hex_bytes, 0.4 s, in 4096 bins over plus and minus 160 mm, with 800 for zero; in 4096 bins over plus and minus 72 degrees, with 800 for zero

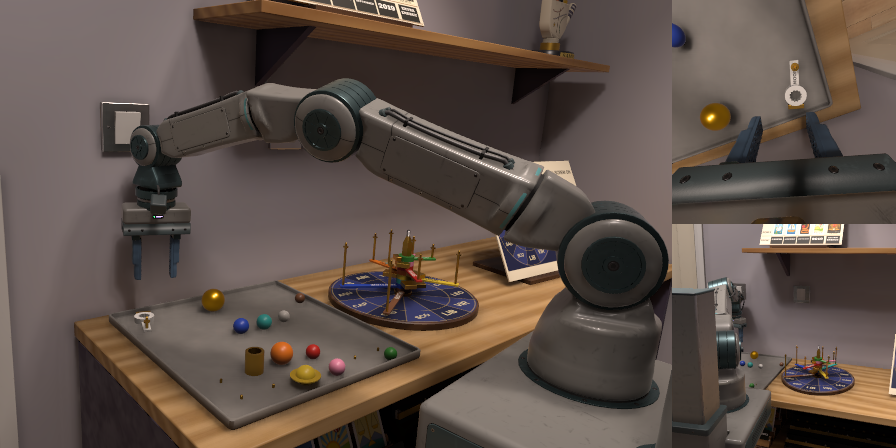R -302 326 969, -3 100 3, -91 -1 -41, 49. Base. Camera 423, 1 22 98, 100 -6 0

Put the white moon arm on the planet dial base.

8288A994F8008008008E0800800800
